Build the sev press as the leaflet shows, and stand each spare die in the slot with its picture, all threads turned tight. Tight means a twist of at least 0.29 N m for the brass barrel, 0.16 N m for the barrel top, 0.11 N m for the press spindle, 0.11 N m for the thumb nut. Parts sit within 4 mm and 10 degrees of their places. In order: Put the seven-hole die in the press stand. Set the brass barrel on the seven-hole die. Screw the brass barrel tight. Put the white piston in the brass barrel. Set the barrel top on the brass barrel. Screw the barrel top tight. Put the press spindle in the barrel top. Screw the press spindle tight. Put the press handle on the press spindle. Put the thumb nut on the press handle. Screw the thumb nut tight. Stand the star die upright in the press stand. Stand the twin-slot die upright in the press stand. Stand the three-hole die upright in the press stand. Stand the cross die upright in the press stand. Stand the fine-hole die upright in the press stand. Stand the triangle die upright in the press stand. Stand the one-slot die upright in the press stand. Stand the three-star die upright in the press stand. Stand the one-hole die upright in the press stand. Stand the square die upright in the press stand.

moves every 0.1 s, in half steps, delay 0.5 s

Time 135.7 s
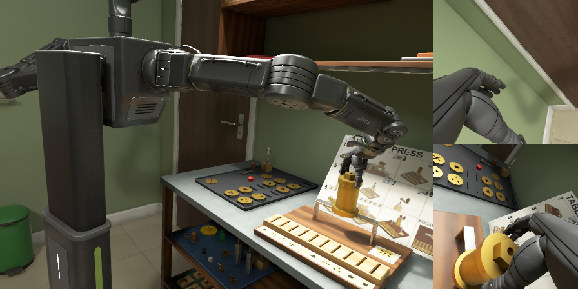C514 R600568447500600500498500600070t513498604i520581605m505580605r492534555l482533550e537502401 L345514612507594533479534408081t513510603i518411604m503410605r489410602l476412586e315517515

Rt500507500i500495500m500495500
Rt500501500i500495500m500495500
Rt500504500i500499500m500499500
Rt500510501i499496501m500497500r500500499
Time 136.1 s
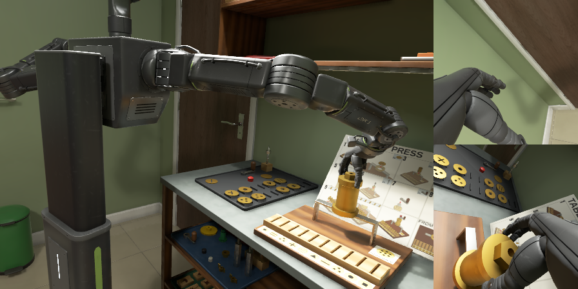C514 R599567447500600500496500600069t513499604i520581605m505580605r492533556l482533550e537502401 L344514612508594533480534408081t513510603i518411604m503410605r489410602l476412586e315517515

Rt500517500i499494501m500495500r500500497l500500498
Rt500519499i499492500m500493499l501500498
R500500500500524500500t501518499r500500497
R500500500498564500500m500492499r500500498l501500498
R500500500498598500500r500500498e450492437
R498500498498616498500r500500498l500500498
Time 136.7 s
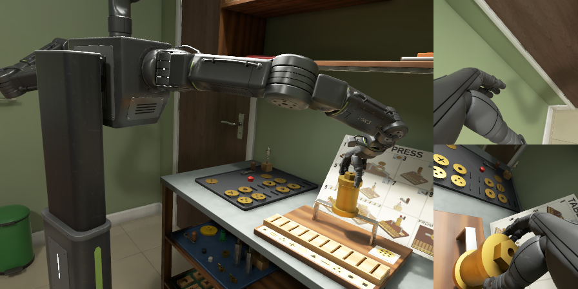C514 R599568447500600500496500600060t513502604i520575605m505575605r492534556l482533550e537502401 L345514612507594533480534408081t513510603i518411604m503410605r489410602l476412586e315517515

R498500500500618498500
R500500500502616498500r499500498l500500498e470482465
R500500502502614498500
R500500502502618496500
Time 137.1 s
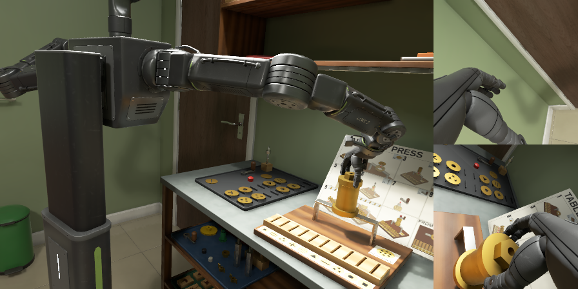C514 R600568447499600499509501600058t513504604i520575605m505575605r492533552l483533547e535501398 L345514612507594533480534408081t513510603i518411604m503410605r489410602l476412586e315517515

R502500500500622496500t501516499i499491500r500501499l500501499
R502498500500626496500
R502498498500616496500
R502498498500580496500
